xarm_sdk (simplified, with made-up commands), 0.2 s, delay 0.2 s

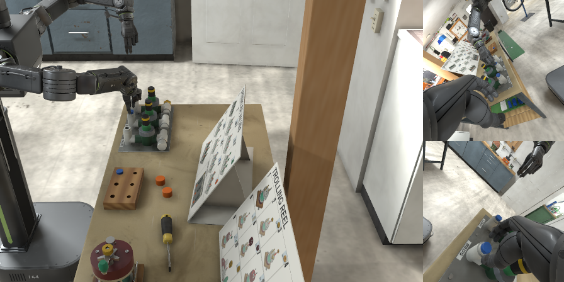R 480 -38 96, 0 0 -100, 6 100 0, 35, tips 12 15 105, 20 63 106, 5 63 105, -8 35 50, -18 33 45. L 443 281 203, 1 0 -100, -26 97 0, 31, tips 13 -17 105, 20 -61 105, 6 -61 105, -9 -34 55, -18 -32 50. Base. Camera 745 -1588 995, 3 82 -56, 100 -3 1
right.set_servo_cartesian([479.9, -38.4, 95.6, 179.9, -0.2, 176.8])
right.set_gripper_position(370)
right.move_thumb(12.4, 15.3, 105.1)
right.move_index(19.8, 63.0, 105.6)
right.move_middle(5.2, 63.1, 105.5)
right.move_ring(-8.1, 34.9, 49.8)
right.move_little(-17.9, 33.3, 44.5)
left.set_servo_cartesian([443.1, 281.4, 202.9, -179.9, 0.3, -165.0])
left.set_gripper_position(332)
left.move_thumb(12.6, -17.2, 104.5)
left.move_index(19.8, -61.4, 105.3)
left.move_middle(5.5, -61.1, 105.5)
left.move_ring(-8.6, -34.1, 55.3)
left.move_little(-18.0, -32.4, 50.2)
base.move(0.0, 0.0, 0.0)

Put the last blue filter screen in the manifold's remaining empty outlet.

right.set_servo_cartesian([478.8, -119.3, 117.7, 180.0, -0.2, 176.3])
right.set_gripper_position(437)
right.move_thumb(13.0, 12.2, 105.1)
right.move_index(19.7, 66.3, 105.5)
right.move_middle(5.2, 66.4, 105.4)
right.move_ring(-8.1, 33.5, 55.3)
right.move_little(-18.2, 33.2, 47.1)
left.set_servo_cartesian([442.8, 281.2, 202.9, -179.9, 0.3, -165.0])
left.move_thumb(12.6, -17.0, 104.9)
left.move_index(19.8, -60.8, 105.2)
left.move_middle(5.5, -61.2, 105.2)
left.move_ring(-8.6, -34.2, 54.6)
left.move_little(-17.8, -32.4, 50.3)
base.move(0.1, 0.1, 0.0)
